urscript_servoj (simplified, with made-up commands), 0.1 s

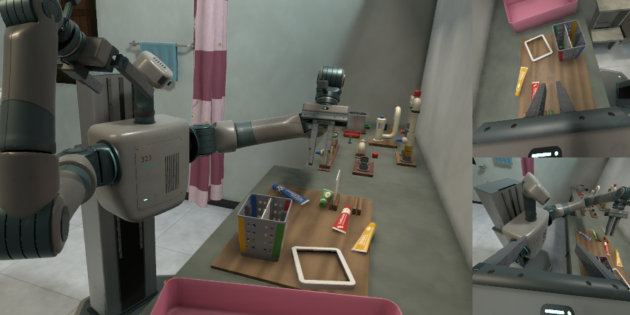R joints 95 37 -5 111 -30 101 12, 262 -214 377, -27 79 -55, 94 33 0, 128. L joints 99 53 -60 107 -67 91 -6, 556 206 178, 20 -51 -84, -93 -35 0, 26. Torso joints 426. Base. Camera 981 -692 486, -59 75 -30, 77 63 4
right: servoj([1.6538, 0.6428, -0.0856, 1.9409, -0.5173, 1.7637, 0.2079])
right: rq_move(0)
left: servoj([1.7297, 0.9248, -1.0390, 1.8735, -1.1706, 1.5834, -0.1122])
left: rq_move(203)
set_torso([0.426])
set_base([0.000, 0.000, 0.0000])

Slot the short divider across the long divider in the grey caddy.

right: servoj([1.7369, 0.6086, -0.1147, 1.8665, -0.3835, 1.9177, 0.1718])
left: servoj([1.7075, 1.0214, -1.0094, 1.7910, -1.1317, 1.6682, -0.2835])
set_base([0.000, 0.000, 0.0001])
